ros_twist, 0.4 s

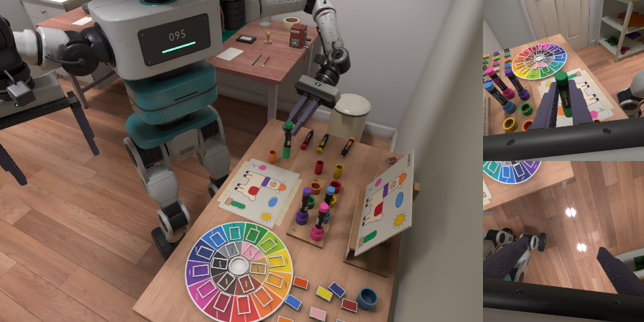R 336 -381 337, 0 0 -100, 0 -100 0, 128. L 412 193 193, 16 -85 -50, -98 -18 0, 19. Base. Camera 912 -332 759, -59 41 -70, 59 81 -2

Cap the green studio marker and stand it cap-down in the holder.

right_twist: {linear: {x: 0.000, y: 0.000, z: 0.000}, angular: {x: 0.00, y: 0.00, z: 0.00}}
right_gripper: {position: 0.128}
left_twist: {linear: {x: 0.231, y: -0.054, z: -0.024}, angular: {x: 0.00, y: 0.00, z: 0.45}}
left_gripper: {position: 0.000}
cmd_vel: {linear: {x: 0.000, y: 0.000}, angular: {z: 0.000}}
